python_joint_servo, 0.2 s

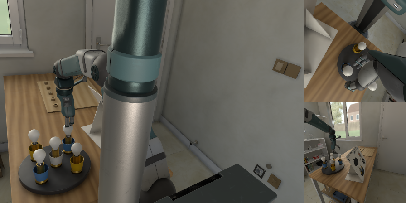R joints -6 38 76 66 -163, 663 39 234, 59 -11 -80, -79 15 -60, 56, tips 15 12 124, 22 82 125, 4 82 125. Torso joints 614. Base. Camera -235 280 796, 71 -55 -44, -55 -82 14
arm.servo_j([-0.105, 0.663, 1.334, 1.148, -2.850])
arm.gripper.move(0.056)
arm.move_thumb(0.015, 0.012, 0.124)
arm.move_index(0.022, 0.082, 0.125)
arm.move_middle(0.004, 0.082, 0.125)
torso.move(0.614)
base.move(0.000, 0.000, 0.000)

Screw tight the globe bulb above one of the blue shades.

arm.servo_j([-0.097, 0.666, 1.340, 1.139, -2.963])
arm.move_thumb(0.015, 0.011, 0.124)
arm.move_index(0.022, 0.082, 0.126)
